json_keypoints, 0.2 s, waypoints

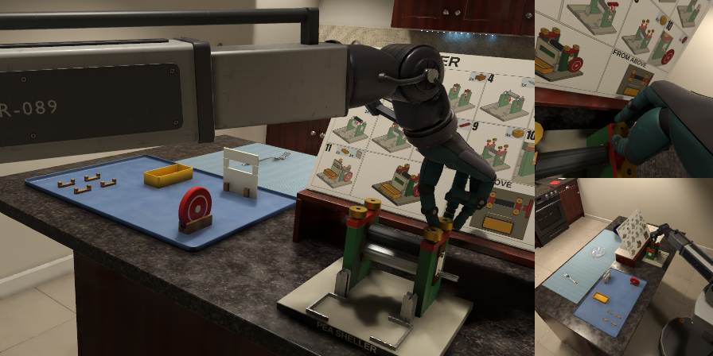R 728 -246 143, 0 0 -100, 92 -40 0, 16, tips 15 31 121, 23 61 123, 5 63 123, -8 30 74, -17 31 65. Base. Camera 88 -541 381, 67 69 -29, 73 -68 7
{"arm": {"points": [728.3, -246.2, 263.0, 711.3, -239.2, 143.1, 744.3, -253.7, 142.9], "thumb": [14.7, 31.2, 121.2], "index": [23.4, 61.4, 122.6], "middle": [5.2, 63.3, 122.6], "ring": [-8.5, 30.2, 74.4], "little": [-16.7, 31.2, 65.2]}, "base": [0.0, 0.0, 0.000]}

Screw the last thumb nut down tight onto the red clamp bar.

{"arm": {"points": [728.6, -246.9, 263.2, 719.6, -240.5, 143.3, 736.4, -253.6, 143.2], "thumb": [18.6, 59.9, 108.4], "index": [20.8, 46.8, 117.7], "middle": [5.0, 48.2, 115.6], "ring": [-8.5, 29.5, 71.2], "little": [-15.7, 30.2, 61.1]}, "base": [-0.1, 0.0, 0.000]}
